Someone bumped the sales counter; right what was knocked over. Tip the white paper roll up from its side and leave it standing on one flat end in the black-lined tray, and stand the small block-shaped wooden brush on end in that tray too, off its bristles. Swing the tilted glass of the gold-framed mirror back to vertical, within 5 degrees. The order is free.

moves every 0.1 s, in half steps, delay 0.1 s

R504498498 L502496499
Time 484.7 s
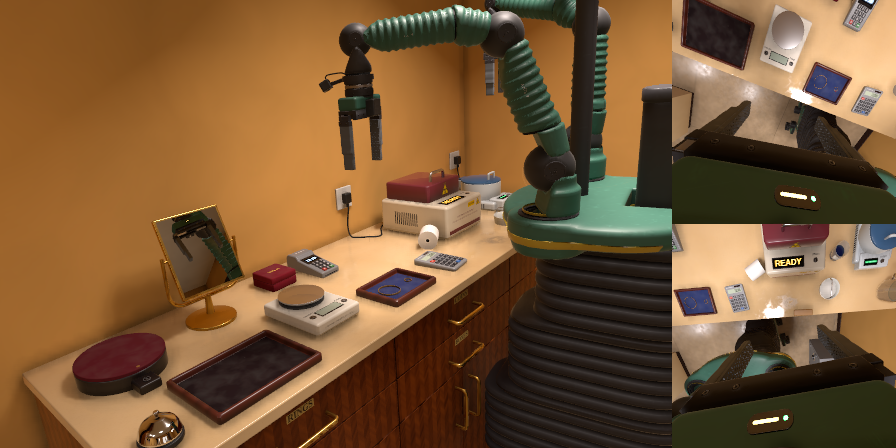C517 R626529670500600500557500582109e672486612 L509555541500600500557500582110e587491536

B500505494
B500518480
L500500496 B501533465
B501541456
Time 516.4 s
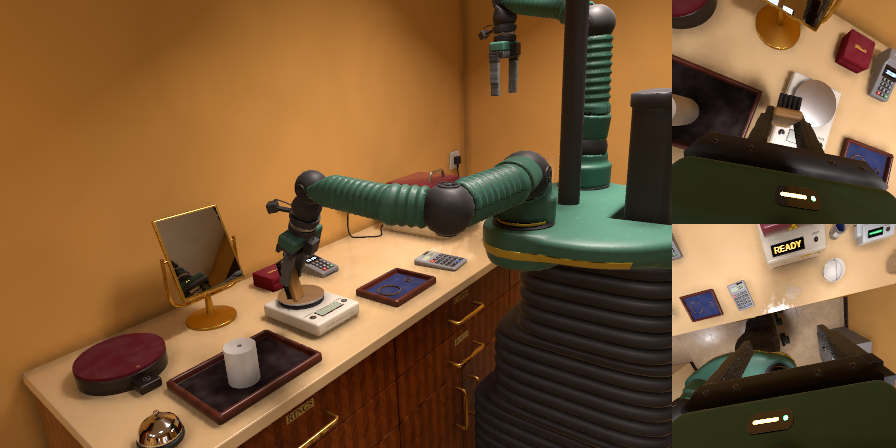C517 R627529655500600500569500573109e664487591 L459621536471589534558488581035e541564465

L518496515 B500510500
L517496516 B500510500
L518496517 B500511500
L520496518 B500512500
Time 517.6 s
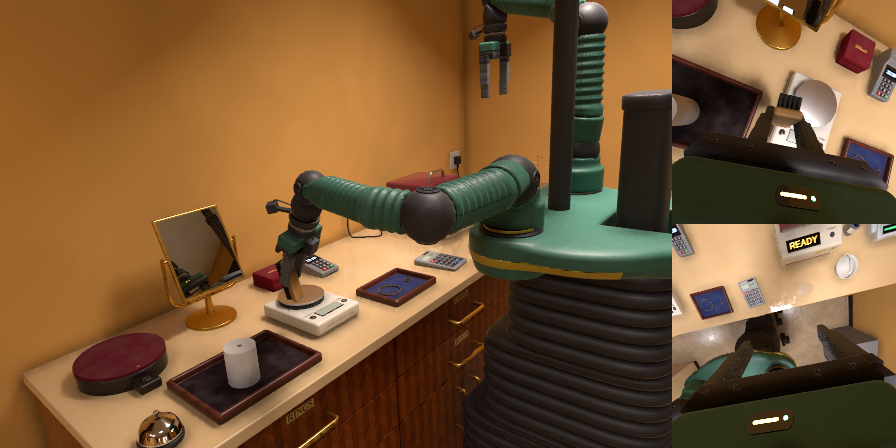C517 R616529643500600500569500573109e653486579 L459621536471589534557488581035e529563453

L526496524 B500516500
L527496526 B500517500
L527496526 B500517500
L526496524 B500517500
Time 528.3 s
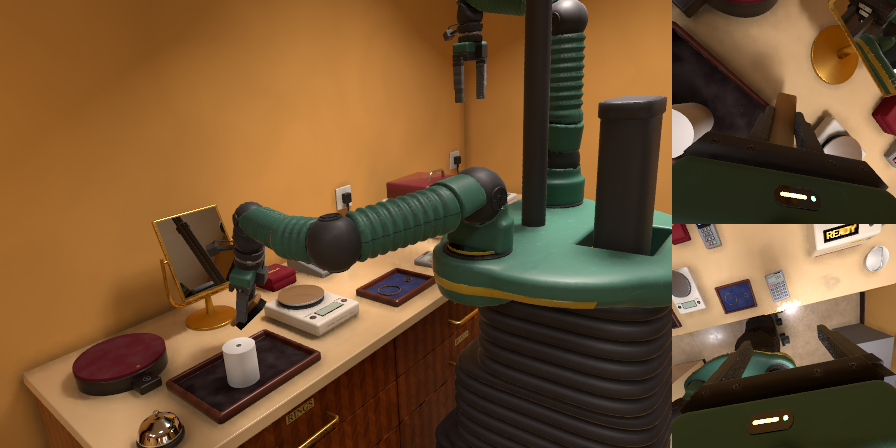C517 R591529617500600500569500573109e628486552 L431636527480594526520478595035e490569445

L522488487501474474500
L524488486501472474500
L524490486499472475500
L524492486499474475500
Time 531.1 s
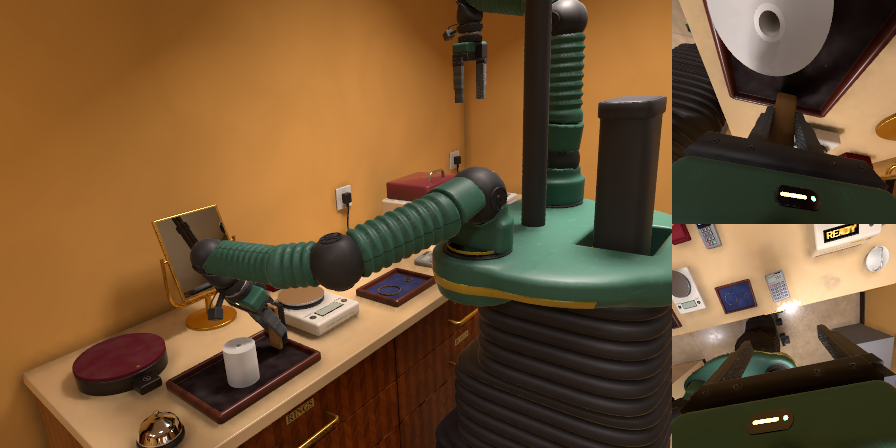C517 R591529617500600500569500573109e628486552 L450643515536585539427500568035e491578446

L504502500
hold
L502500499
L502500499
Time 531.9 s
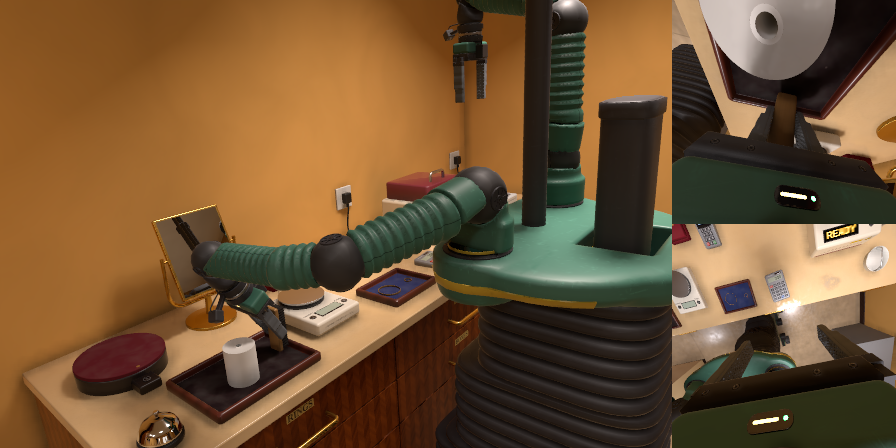C517 R591529617500600500569500573109e628486552 L450644515536585539427500568035e491578447

hold
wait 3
L505496501
L507496503
L507496503
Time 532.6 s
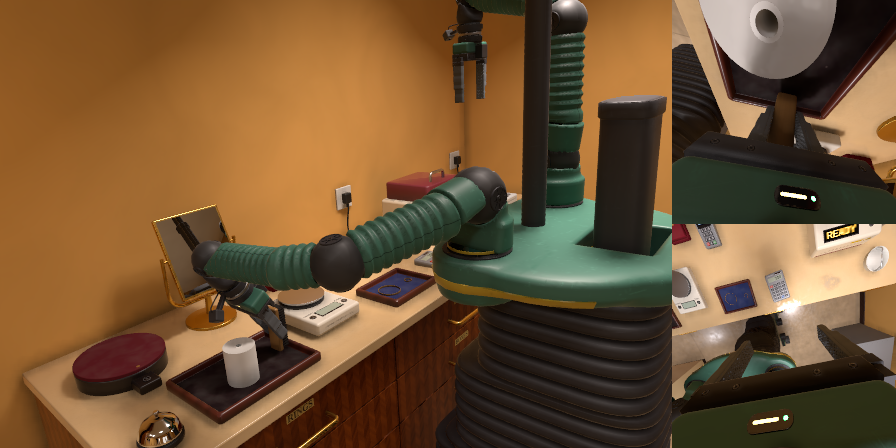C517 R591529617500600500569500573109e628486552 L450645516536585539427500568035e491578446

hold
hold
L504496502
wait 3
L503498501501500502520
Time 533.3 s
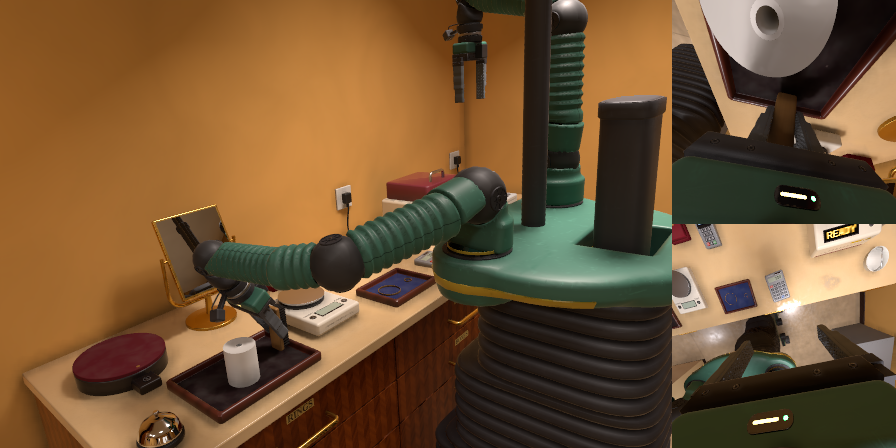C517 R591529617500600500569500573109e628486552 L450644516536585539427500568035e491578446

hold
hold
hold
L499484494500500500520
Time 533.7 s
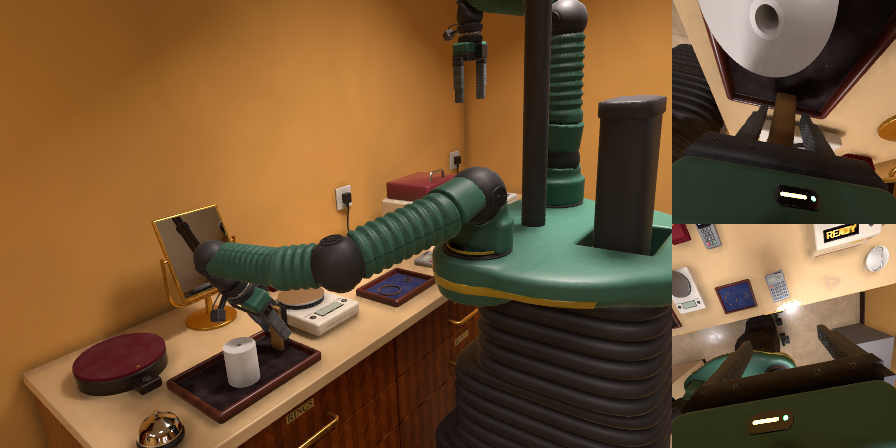C517 R591529617500600500569500573109e628486552 L451645516535585539427499568055e491578446

L491466485
L480444475
L469426465
L465418461500500500535
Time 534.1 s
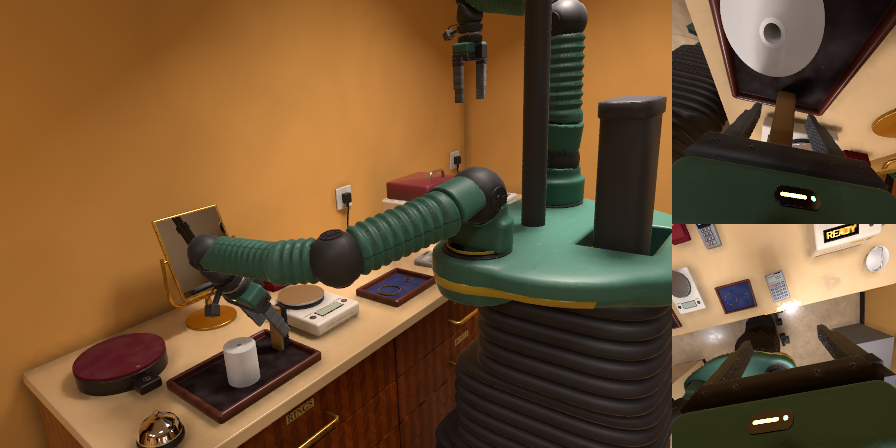C517 R591529617500600500569500573109e628486552 L448639513535585539427499568075e490575446

L466424462
L476444472
L490470487
hold
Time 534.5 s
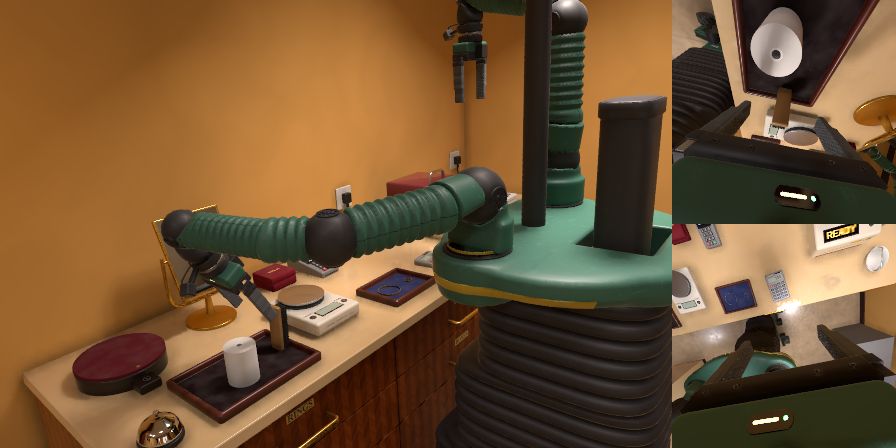C517 R591529617500600500569500573109e628486552 L441624506535585539427499568110e489567448

hold
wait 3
L502498499
hold
hold
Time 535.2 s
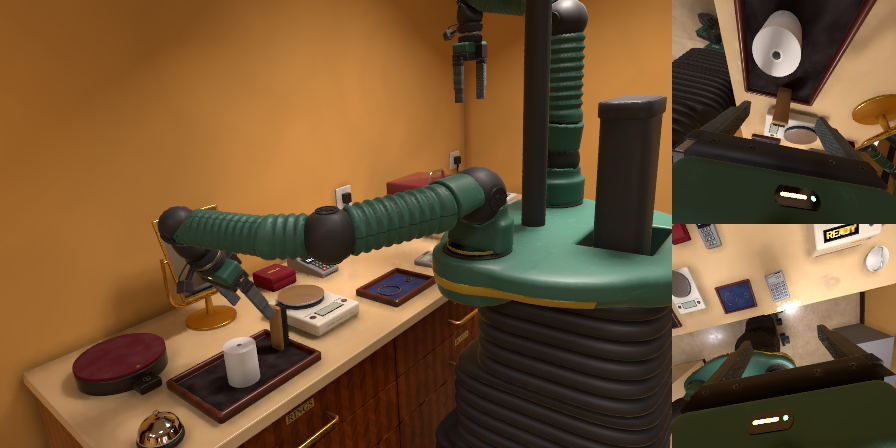C517 R591529617500600500569500573109e628486552 L440623505535585539427499568110e488566448

L504498500
hold
hold
L497474514502484499460
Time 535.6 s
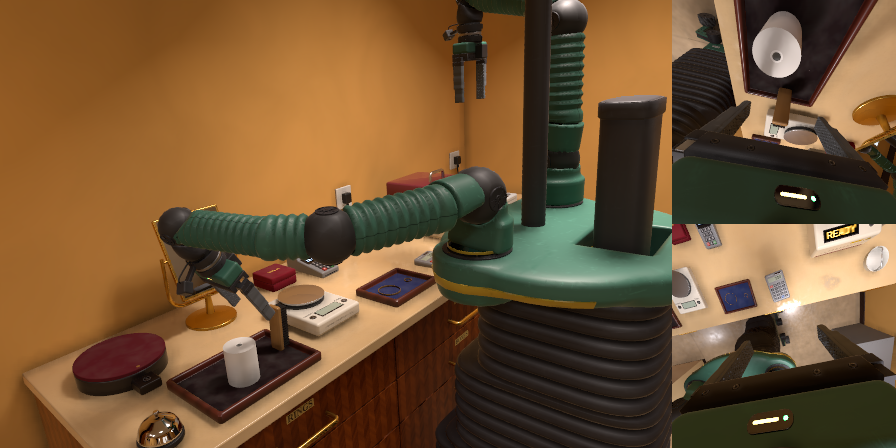C517 R591529617500600500569500573109e628486552 L440624505535585539427499568110e488567448

L489454528506470499460
L483456541509464499460
L478470553509464499460
L475480559508464498460
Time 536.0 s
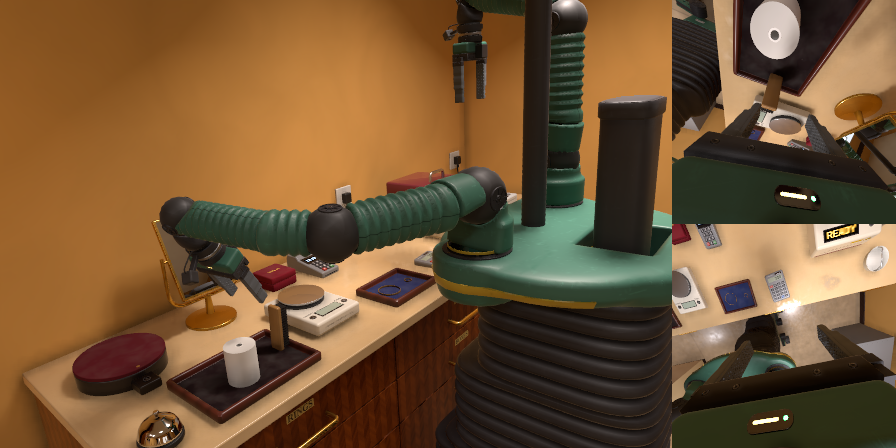C517 R591529617500600500569500573109e628486552 L437617512527583549414498552070e489565446

L474486562509464499460
L474490562507464500460
L473492560507464500466
L472496561509464499500
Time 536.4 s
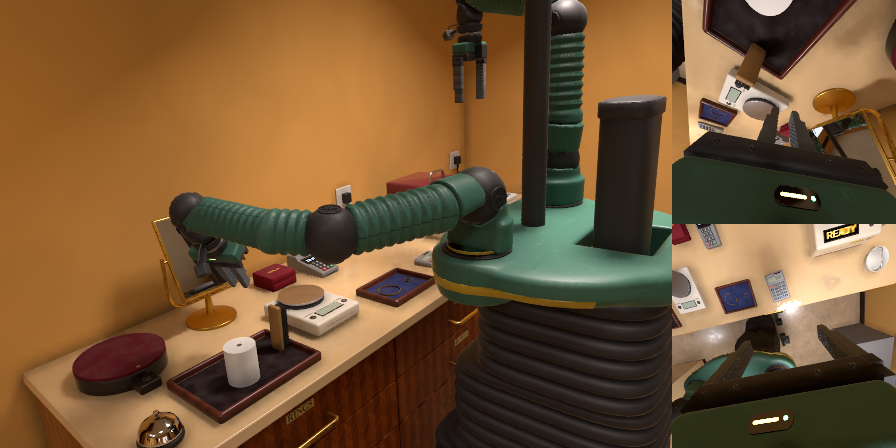C517 R591529617500600500569500573109e628486552 L431615524514580558404497528012e489565446

L472498561509462499500
L472502559507462500500
L472506559507464500500
L473510556510464501500
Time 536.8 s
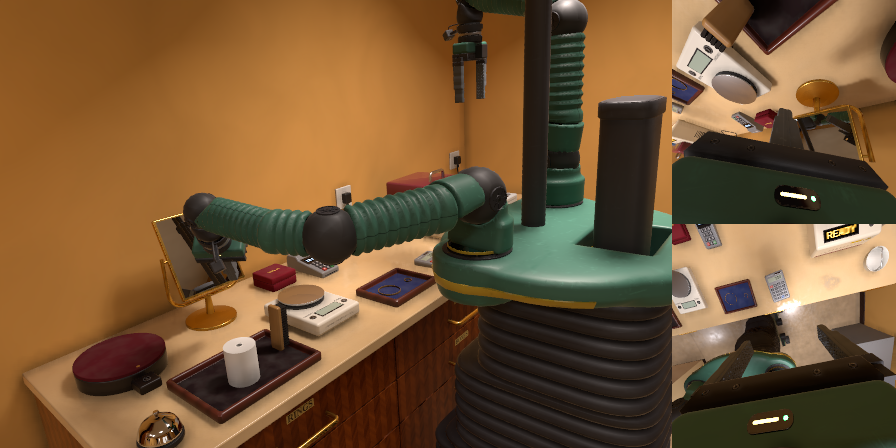C517 R591529617500600500569500573109e628486552 L424616537499577564400497501000e489566447

L474518553510462501500
L477528547507462500500
L481540537507464500500
L486546523507466500500
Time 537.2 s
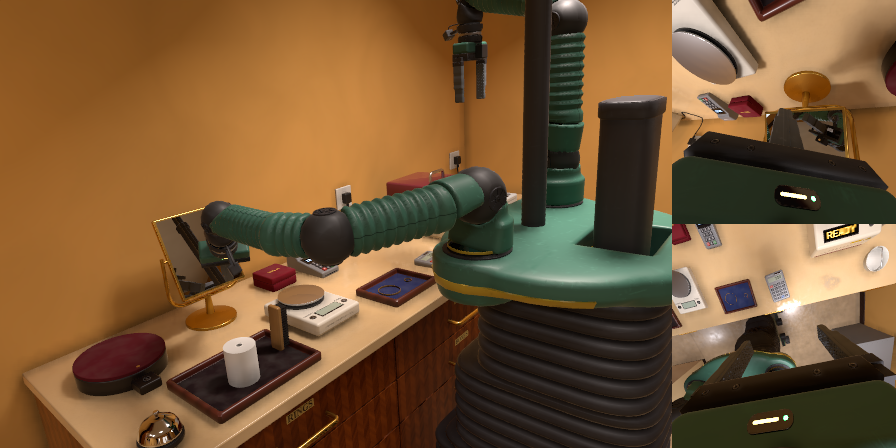C517 R591529617500600500569500573109e628486552 L418621548482573566403499474000e488567449

L493546511507468500500e505514492
L499528503504480502500
hold
L503498498
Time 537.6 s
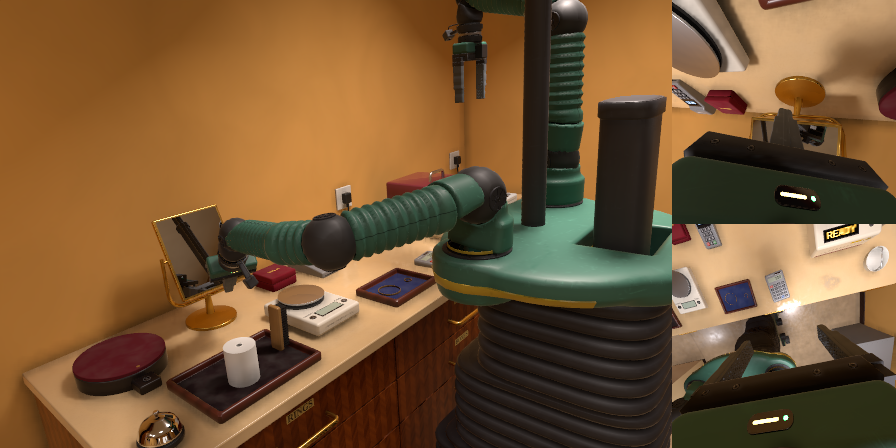C517 R591529617500600500569500573109e628485552 L417629550470571564409500458000e488569449

L502498499500500500500
hold
hold
L489502516
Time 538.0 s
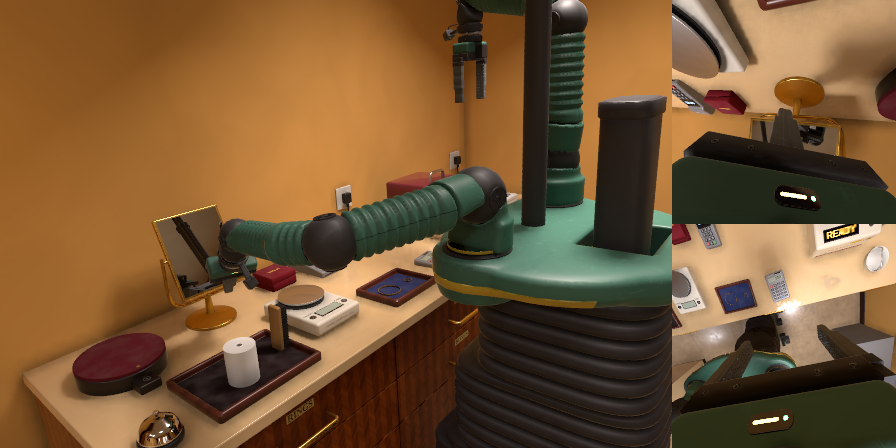C517 R591529617500600500569500573109e628485552 L416629550470571564409500457000e488570448

L473506533
L464508541
L463508539
L463508539
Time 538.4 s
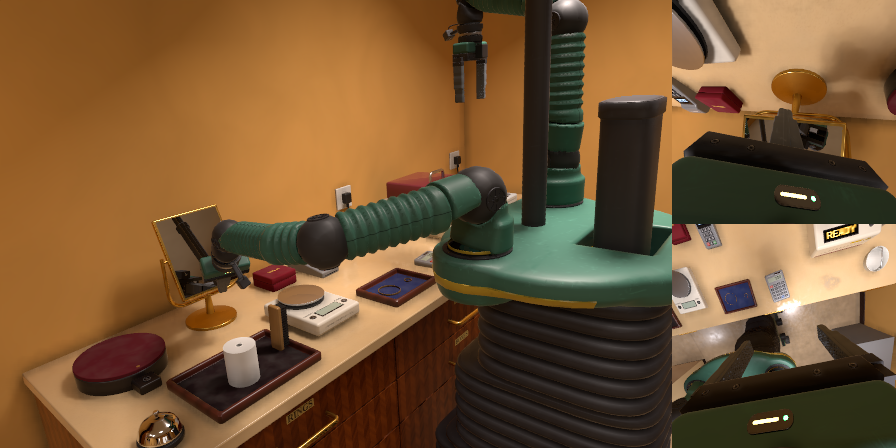C517 R591529617500600500569500573109e628485552 L410631557471571564409501458000e485572456

L464508538
L470506532
L476504526
L488500514
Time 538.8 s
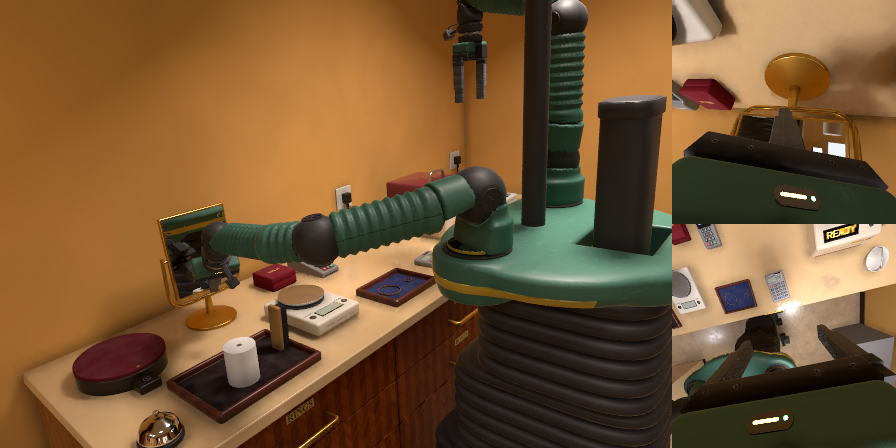C517 R591529617500600500569500573109e628485552 L403633564471571564409501458000e482575468

L499498505
hold
hold
hold
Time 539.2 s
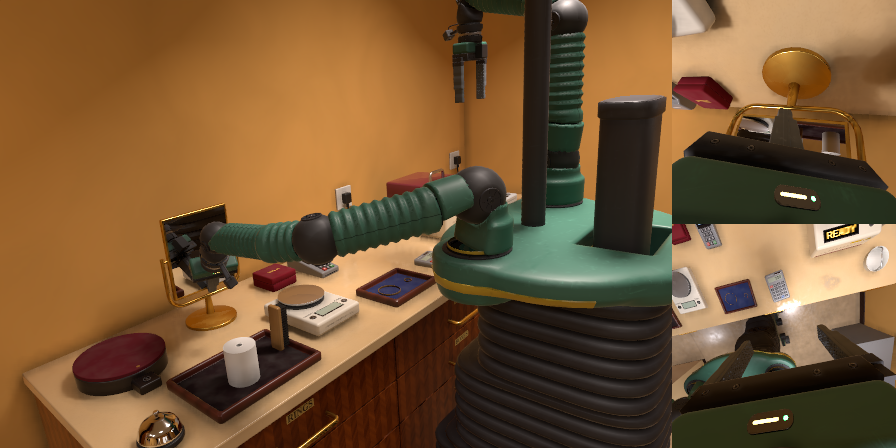C517 R591529617500600500569500573109e628485552 L402634565470571564409500458000e482575472

hold
L500494500
hold
L503494501
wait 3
